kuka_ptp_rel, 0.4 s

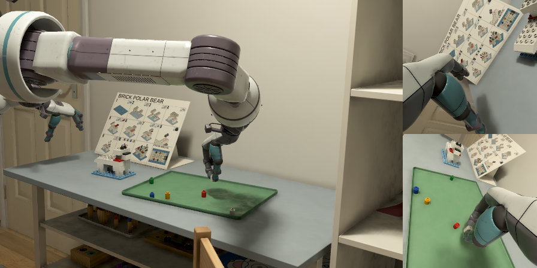R joints 96 96 -92 108 116 -38 -52, 533 -539 89, 1 0 -100, 71 71 1, 1, tips 21 43 153, 24 73 154, 9 54 80. L joints 77 52 -67 129 13 -74 40, 679 148 142, 40 26 -88, -84 48 -24, 119, tips 22 14 152, 30 -130 154, 6 -130 154. Torso joints 429. Camera -1048 -1081 567, 92 34 -20, 35 -94 3

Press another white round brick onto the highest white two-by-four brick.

R: PTP_REL {A1 2.40, A2 -3.89, A3 6.85, A4 3.00, A5 -0.61, A6 -10.92, A7 -0.83}
R: GRIP(0.0)
